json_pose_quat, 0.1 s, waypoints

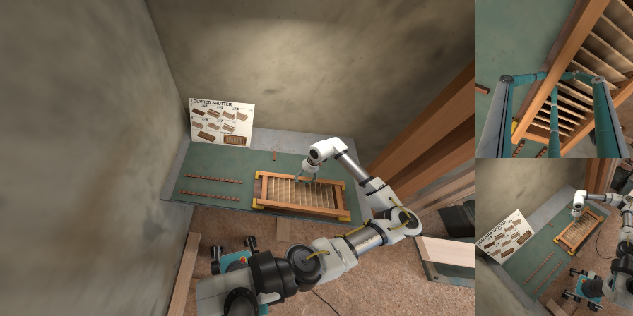R 422 -468 77, -4 -1 -100, -94 35 4, 30, tips 0 -23 200, 18 11 199, -17 11 200. Base. Camera 116 -25 998, 50 -10 -86, -21 -98 -1
{"arm": {"position": [0.422, -0.468, 0.077], "rotation": [0.019, 0.570, -0.821, -0.008], "gripper": 0.030, "thumb": [0.000, -0.023, 0.200], "index": [0.018, 0.011, 0.199], "middle": [-0.017, 0.011, 0.200]}, "base": [0.000, 0.000, 0.000]}

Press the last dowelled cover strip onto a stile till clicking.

{"arm": {"position": [0.422, -0.468, 0.078], "rotation": [0.016, 0.570, -0.821, -0.012], "gripper": 0.033, "thumb": [0.000, -0.024, 0.200], "index": [0.019, 0.012, 0.199], "middle": [-0.019, 0.012, 0.200]}}
